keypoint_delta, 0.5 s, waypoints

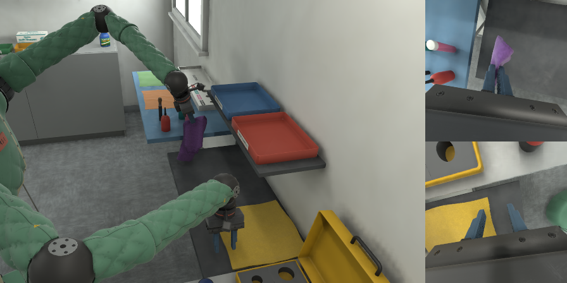R 70 873 770, 5 98 -19, -97 0 -26, 44. L -61 731 1336, 29 92 27, 26 20 -95, 6. Base. Camera 1767, 2 53 85, 100 -4 0

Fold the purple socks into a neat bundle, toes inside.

R499499500 L500500500499499505501501496 B499500500
